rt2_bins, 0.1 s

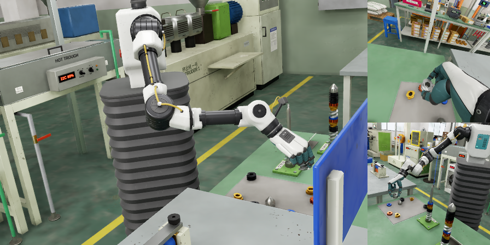R 457 -546 136, 33 20 -92, 54 -84 1, 17, tips 15 24 124, 16 68 125, 6 44 63, -10 42 57, -22 41 52. Base. Camera 38 -1714 728, 4 94 -33, 99 -8 -11

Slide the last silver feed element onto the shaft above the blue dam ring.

0 129 138 137 129 128 143 250 128 128 128 128 128 128 128 128 128 128 128 128 128 128 128 128 128 128
